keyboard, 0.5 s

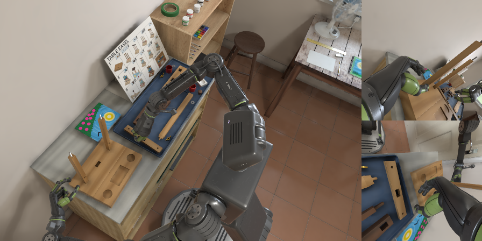R -94 1162 665, -47 84 26, -8 25 -96, 35, tips 15 22 124, 24 72 125, 6 72 125, -10 40 66, -22 39 60. L -347 1147 386, 56 8 82, 82 9 -57, 32, tips 15 -23 125, 24 -70 126, 6 -71 126, -10 -40 66, -21 -39 60. Base. Camera 1276, 8 84 54, 100 -10 0

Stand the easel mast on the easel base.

R> d53 f13 w47 i1 q17 l11 L> x1
